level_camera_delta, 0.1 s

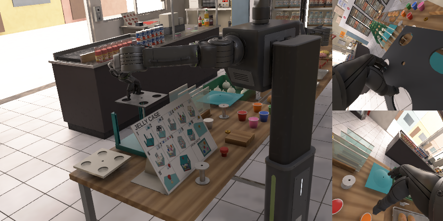R 384 469 1771, 0 100 0, -62 0 79, 81, tips 13 -10 103, 18 89 104, 3 90 105, -11 90 102, -24 88 86. L -198 504 1490, -15 98 10, -59 -1 -81, 53, tips 13 -6 105, 18 -72 105, 4 -72 105, -10 -67 102, -23 -67 92. Base. Camera 763, -3 37 93, 100 8 0

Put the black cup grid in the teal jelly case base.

R500500500 L500500501500501499485t501466493i499520497m500511498r500504499l500500500 B500500500
